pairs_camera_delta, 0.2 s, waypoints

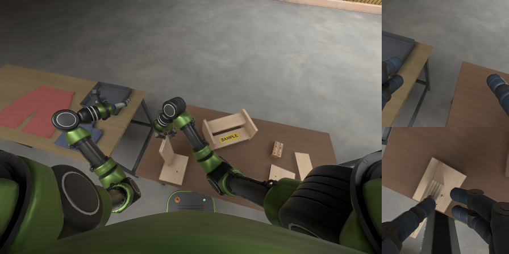R -125 46 739, 3 45 89, 94 -32 14, 17, tips 0 -20 148, 12 14 146, -12 14 146. L -368 -130 683, 0 -49 87, 100 0 0, 99, tips 0 58 146, 12 -58 147, -12 -58 147. Base. Head 0 60. Camera 1012, 0 -50 -87

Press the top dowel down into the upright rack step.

R: position x=+8 y=-23 z=-2 rotation rx=+2.9 ry=+0.0 rz=-1.2 grip=+14 thumb thumb_x=+0 thumb_y=-13 thumb_z=+3 index index_x=+0 index_y=+0 index_z=+0 middle middle_x=+0 middle_y=+0 middle_z=+0 | L: position x=-1 y=+0 z=+1 grip=-20 thumb thumb_x=+0 thumb_y=-12 thumb_z=+0 index index_x=+0 index_y=+11 index_z=+0 middle middle_x=+0 middle_y=+11 middle_z=+0 | base forward=+0 left=+0 turn_left=+0.0 | head pan=-0.2 tilt=+0.0
